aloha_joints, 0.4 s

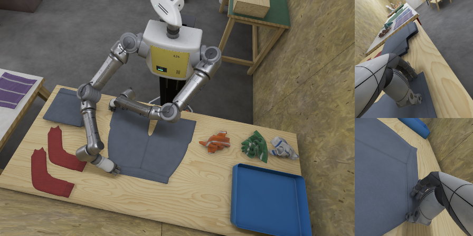R joints 48 41 -46 72 87 -60 -46, 721 -231 18, 0 0 -100, 34 94 0, 41, tips 14 21 134, 25 79 135, 6 79 135, -11 80 131. L joints 75 -9 -88 79 -130 46 -145, 304 -343 17, 0 0 -100, -17 99 0, 41, tips 14 -22 134, 25 -80 135, 6 -79 135, -11 -80 131. Torso joints 757. Base. Camera 823 118 1150, -43 -1 -90, -18 98 8
[1.306, -0.164, -1.543, 1.375, -2.272, 0.803, -2.537, 0.40, 0.014, -0.022, 0.134, 0.025, -0.080, 0.135, 0.006, -0.079, 0.135, -0.011, -0.080, 0.131, 0.838, 0.719, -0.799, 1.265, 1.521, -1.049, -0.807, 0.40, 0.014, 0.021, 0.134, 0.025, 0.079, 0.135, 0.006, 0.079, 0.135, -0.011, 0.080, 0.131, 0.757, 0.000, 0.000, 0.000]

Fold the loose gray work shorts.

[1.302, -0.166, -1.548, 1.367, -2.271, 0.796, -2.541, 0.41, 0.014, -0.021, 0.135, 0.025, -0.080, 0.135, 0.006, -0.080, 0.135, -0.011, -0.080, 0.131, 0.841, 0.714, -0.801, 1.253, 1.521, -1.051, -0.813, 0.42, 0.014, 0.022, 0.134, 0.025, 0.082, 0.136, 0.006, 0.081, 0.135, -0.011, 0.080, 0.131, 0.756, 0.000, 0.000, 0.000]
